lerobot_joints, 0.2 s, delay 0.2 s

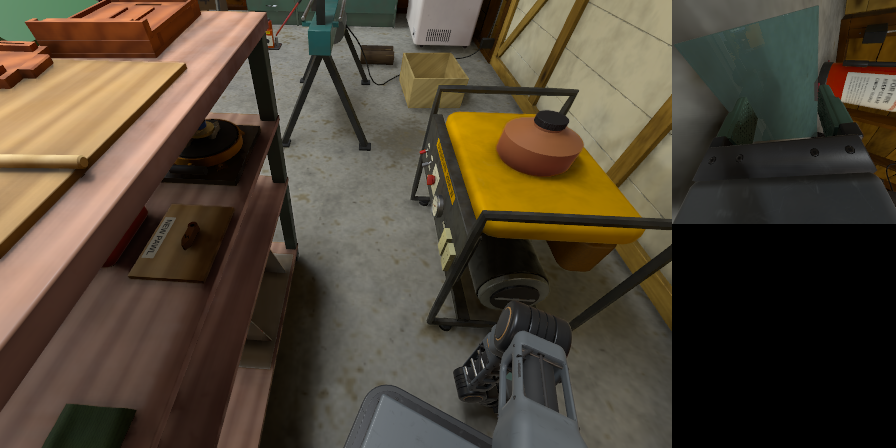R joints 0 98 87 -115 61 96, 434 -149 70, 33 -79 -51, 18 -47 86, 76. Torso joints 16. Base. Head 28 48. Camera 9 204 1042, 59 31 -74, 47 -88 0
{"j1.pos": 0.0, "j2.pos": 97.6, "j3.pos": 87.3, "j4.pos": -115.3, "j5.pos": 61.5, "j6.pos": 96.0, "grip.pos": 81, "t1.pos": 16.3, "forward.pos": 0.0, "left.pos": 0.0, "turn_left.pos": 0.0, "pan.pos": 28.1, "tilt.pos": 48.0}

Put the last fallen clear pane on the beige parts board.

{"j1.pos": -1.2, "j2.pos": 99.2, "j3.pos": 85.9, "j4.pos": -113.8, "j5.pos": 63.5, "j6.pos": 95.6, "grip.pos": 78, "t1.pos": 15.8, "forward.pos": 0.0, "left.pos": 0.0, "turn_left.pos": 0.0, "pan.pos": 28.0, "tilt.pos": 48.0}
